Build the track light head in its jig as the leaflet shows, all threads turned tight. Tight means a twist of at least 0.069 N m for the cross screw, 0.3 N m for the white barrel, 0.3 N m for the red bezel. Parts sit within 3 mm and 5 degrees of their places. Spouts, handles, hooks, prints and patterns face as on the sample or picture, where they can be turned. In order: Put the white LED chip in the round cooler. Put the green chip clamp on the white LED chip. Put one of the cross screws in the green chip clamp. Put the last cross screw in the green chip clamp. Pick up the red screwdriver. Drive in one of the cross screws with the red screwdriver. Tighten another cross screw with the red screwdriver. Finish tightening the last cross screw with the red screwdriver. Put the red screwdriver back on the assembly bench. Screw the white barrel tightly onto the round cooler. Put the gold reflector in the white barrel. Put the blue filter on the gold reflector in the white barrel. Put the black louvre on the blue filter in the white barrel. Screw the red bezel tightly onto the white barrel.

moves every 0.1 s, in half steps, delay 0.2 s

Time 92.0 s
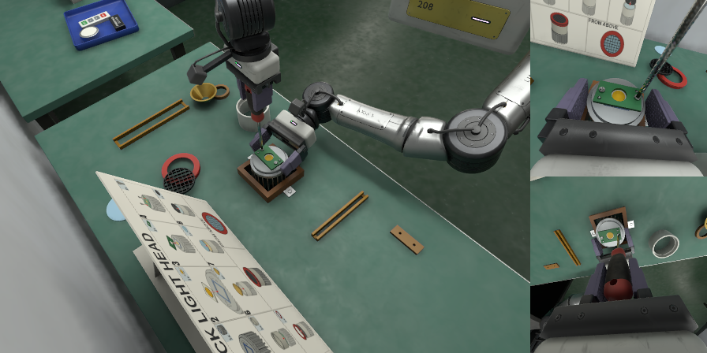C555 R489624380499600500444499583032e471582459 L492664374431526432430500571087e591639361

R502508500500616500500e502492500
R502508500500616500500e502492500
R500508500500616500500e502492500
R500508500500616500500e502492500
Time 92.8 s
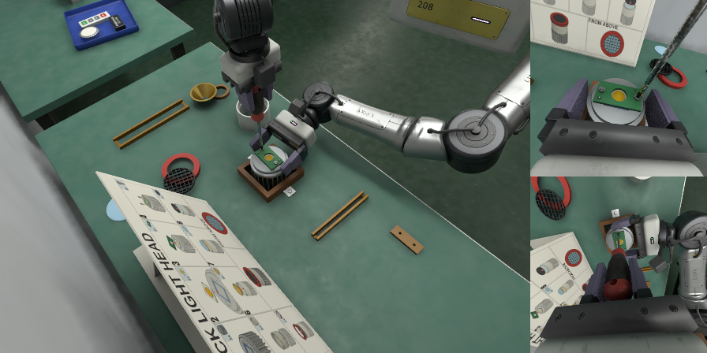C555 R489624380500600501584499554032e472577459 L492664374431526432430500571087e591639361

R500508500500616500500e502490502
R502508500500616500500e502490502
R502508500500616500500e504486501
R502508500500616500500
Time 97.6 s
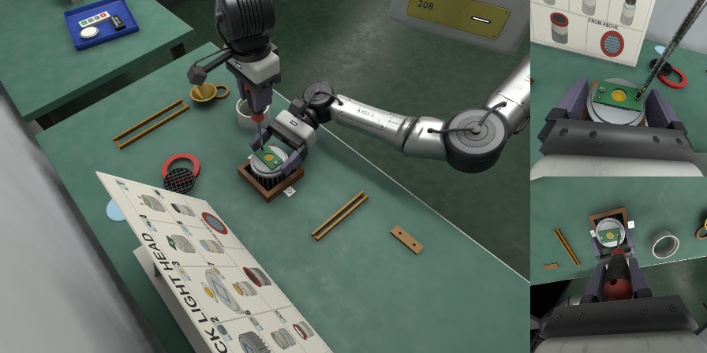C555 R489624380499600500444499583032e471583459 L492664374431526432430500571087e591639361

R502508500500616500500e502492500
R502508500500616500500e502492500
R502508500500616500500e502492500
R500508500498616500500e502492500
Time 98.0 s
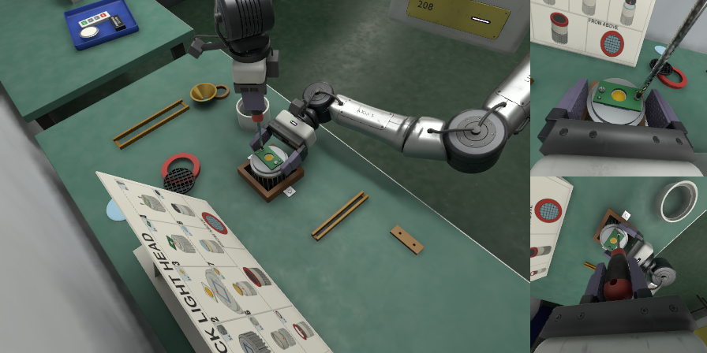C555 R489624380500600501519499598032e471580459 L492664374431526432430500571087e591639361

R500508500500618500500e502492500
R500508500500616500500e502492500
R502508500500616502500e502490502
R502508500498616502500e502490502
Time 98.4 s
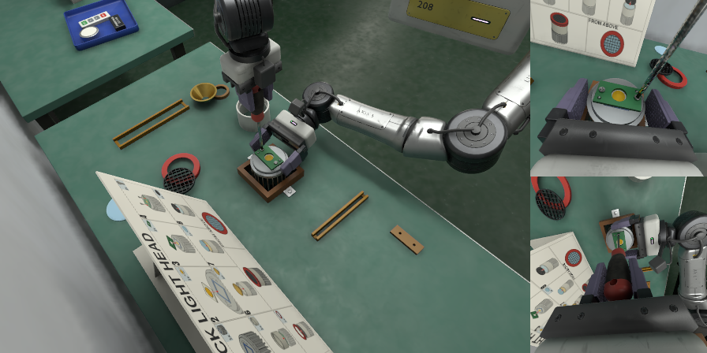C555 R489624380500600501584499554032e472578459 L492664374431526432430500571087e591639361

R500508500498618500500e502490502
R500508500498616500500e502490502
R500508500500614500500e504490498
R502508498500616500500e504488500
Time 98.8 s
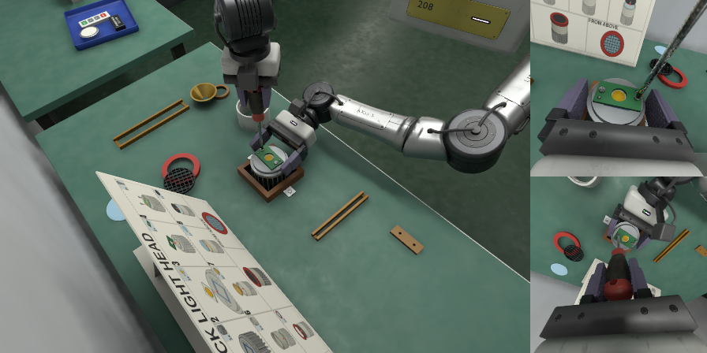C555 R489624380501600501597500476032e472575459 L492664374431526432430500571087e591639361

R500508500500618500500e504488500
R502508500498616502500e504488500
R500508500498616502500e504488501
R500508500498616500500e504486501
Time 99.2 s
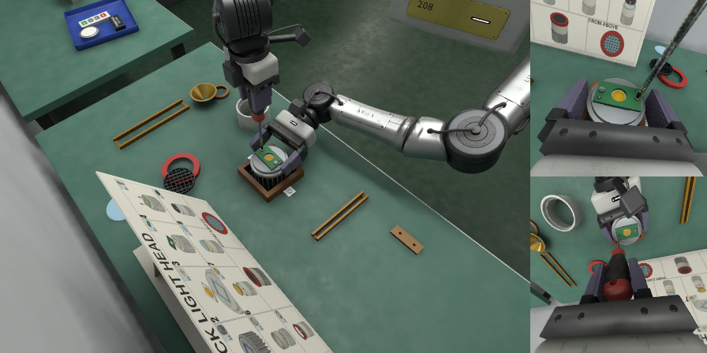C555 R489624380501600501550500413032e473573459 L492664374431526432430500571087e591639361

R500508500498616500500e504486501
R500508500500616500500e506484499
R500508500500616500500e506484499
R500508500500608500500e506484499
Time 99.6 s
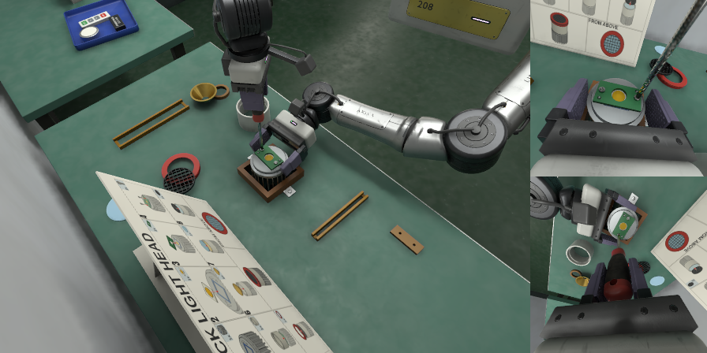C555 R489624380501600500472500404032e474569460 L492664374431526432430500571087e591639361

R502508500500570502500
R502508500500530502500
hold
R500508500498502500500
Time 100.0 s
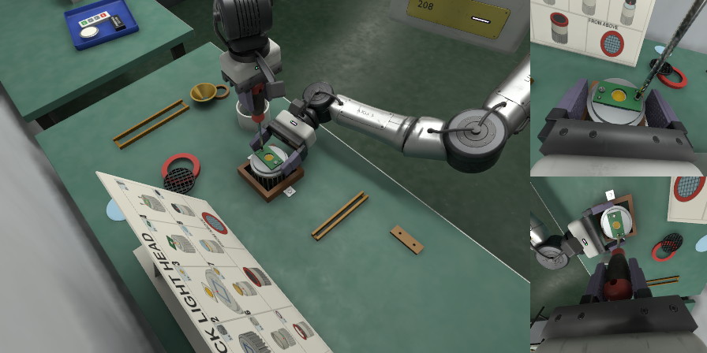C555 R489624380500600500417500444032e476566459 L492664374431526432430500571087e591639361

hold
hold
R500498500500486500500
R500490500500466500500
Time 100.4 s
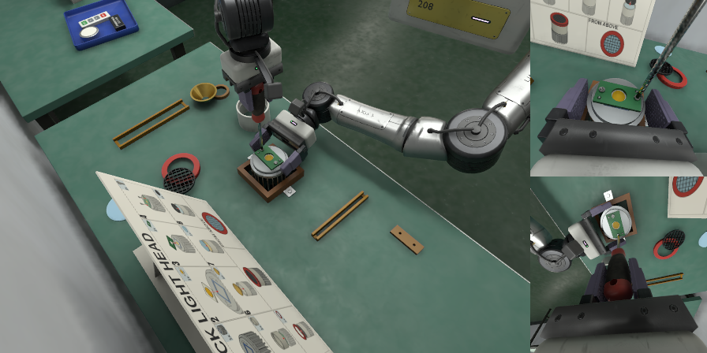C555 R489624380500600500416500446032e476566459 L492664374431526432430500571087e591639361

R500488500500432500500
R500494500500402500500e494514503
R500500500500386500500
R500498500500382500500
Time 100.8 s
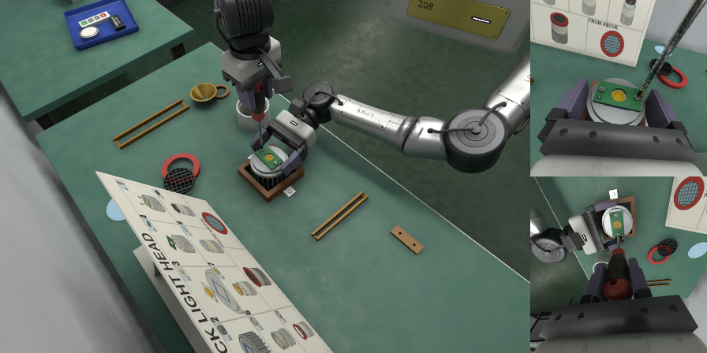C555 R489623380500600500432500427032e475567460 L492664374431526432430500571087e591639361

R500498500500384498500e494516501
R500500500500384498500
R500500500500384500500
R500500500500382500500e496514499
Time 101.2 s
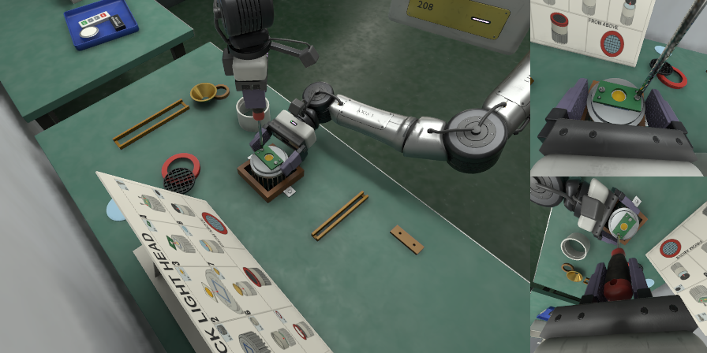C555 R489623380501600500507500400032e474571460 L492664374431526432430500571087e591639361

R500498500500382500500
R500500500500382500500
R500500498500384500500e496512500
R500500500500384500500
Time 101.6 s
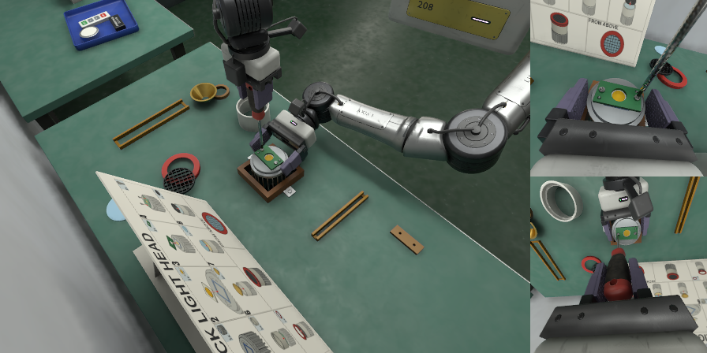C555 R489623380501600500571499430032e473574460 L492664374431526432430500571087e591639361

R500498500500384500500
R500500500500382500500e498510498
R500500500500382500500
R500498500500382500500
